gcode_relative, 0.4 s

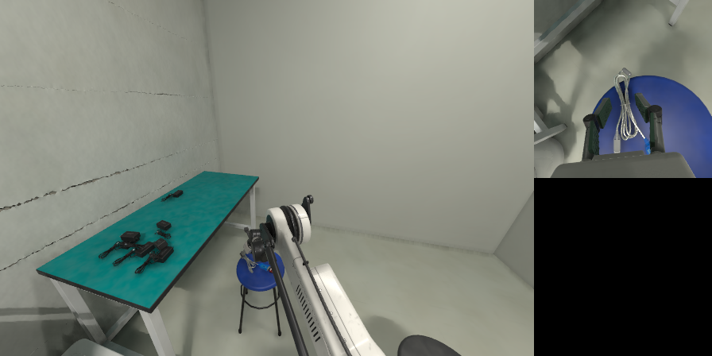R 918 128 500, 43 22 -87, 46 -89 0, 46. Base. Head -12 23. Camera 71 180 1359, 90 -19 -39, -21 -98 0

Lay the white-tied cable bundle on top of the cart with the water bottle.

G91 G1 X0.4 Y-0.3 Z-2.0
